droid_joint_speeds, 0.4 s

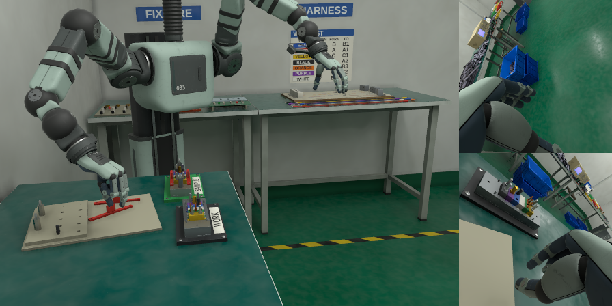R joints 128 38 -37 81 -54 -16 -51, 493 -471 71, 7 5 -100, 88 47 8, 8, tips 12 25 105, 13 53 106, 6 37 62, -8 34 55. L joints 157 -15 -38 121 -40 -6 -5, 481 289 236, 0 0 -100, -100 0 0, 81, tips 13 10 103, 18 -89 104, 3 -89 105, -11 -90 102. Torso joints 686. Base. Camera 1299 -837 416, -73 63 -27, 66 75 -3

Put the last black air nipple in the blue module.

[0.11, 0.37, -0.24, -0.21, 0.05, 0.01, 0.15, 0.91, 0.000, 0.000, 0.000, 0.000, 0.000, 0.000, 0.000, 0.000, 0.000, 0.000, 0.000, 0.000, 0.00, 0.00, 0.00, 0.00, 0.00, 0.00, 0.00, 0.00, 0.000, 0.000, 0.000, 0.000, 0.000, 0.000, 0.000, 0.000, 0.000, 0.000, 0.000, 0.000, 0.000, 0.000, 0.000, 0.000]
